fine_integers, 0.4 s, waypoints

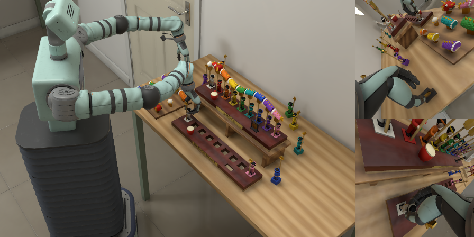R 534 22 87, -37 7 -93, 76 -55 -34, 15, tips 13 25 104, 20 52 105, 6 52 105. L 555 435 67, -9 15 -98, -54 82 17, 25, tips 13 -20 104, 20 -58 105, 5 -57 106. Base. Camera 323 -1462 1381, 8 74 -67, 99 -12 -2
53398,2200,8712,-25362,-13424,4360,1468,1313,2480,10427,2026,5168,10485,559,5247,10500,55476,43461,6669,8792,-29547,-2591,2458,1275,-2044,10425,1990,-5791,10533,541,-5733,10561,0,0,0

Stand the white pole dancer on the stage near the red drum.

53386,2194,8566,-25358,-13422,4372,1944,1324,2231,10463,2038,5477,10499,553,5538,10493,55238,44156,3592,8833,-29552,-2642,958,1282,-2619,10427,1992,-4926,10536,541,-4694,10564,-1,14,-2
